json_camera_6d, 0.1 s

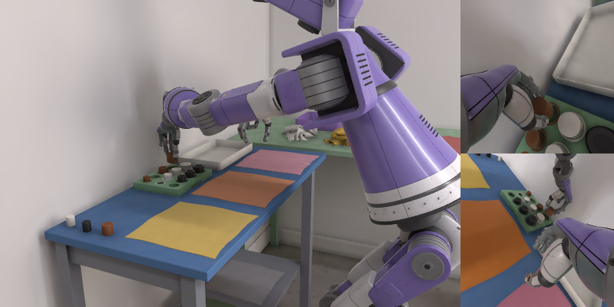R 87 -52 1492, 2 96 28, -100 3 -4, 50, tips 15 14 124, 23 79 125, 6 79 125, -10 40 66. L -201 0 1507, 3 96 27, 47 23 -86, 33, tips 16 -22 124, 24 -70 125, 6 -70 125, -10 -42 57. Base. Camera 484, -2 -96 -27
{"right": {"position": [0.087, -0.052, 1.492], "rotation": [0.048, 0.277, -0.960, -0.999, 0.033, -0.040], "gripper": 0.050, "thumb": [0.015, 0.014, 0.124], "index": [0.023, 0.079, 0.125], "middle": [0.006, 0.079, 0.125], "ring": [-0.010, 0.040, 0.066]}, "left": {"position": [-0.201, 0.000, 1.507], "rotation": [0.885, -0.147, 0.442, 0.465, 0.227, -0.856], "gripper": 0.033, "thumb": [0.016, -0.022, 0.124], "index": [0.024, -0.070, 0.125], "middle": [0.006, -0.070, 0.125], "ring": [-0.010, -0.042, 0.057]}, "base": [0.000, 0.000, 0.000]}

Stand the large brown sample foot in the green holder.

{"right": {"position": [0.087, -0.052, 1.492], "rotation": [0.049, 0.276, -0.960, -0.999, 0.032, -0.042], "gripper": 0.050, "thumb": [0.015, 0.014, 0.124], "index": [0.023, 0.079, 0.125], "middle": [0.006, 0.079, 0.125], "ring": [-0.010, 0.040, 0.066]}, "left": {"position": [-0.201, 0.012, 1.512], "rotation": [0.884, -0.145, 0.444, 0.467, 0.232, -0.853], "gripper": 0.018, "thumb": [0.017, -0.037, 0.121], "index": [0.023, -0.062, 0.123], "middle": [0.006, -0.064, 0.123], "ring": [-0.010, -0.042, 0.057]}, "base": [0.000, 0.000, 0.000]}
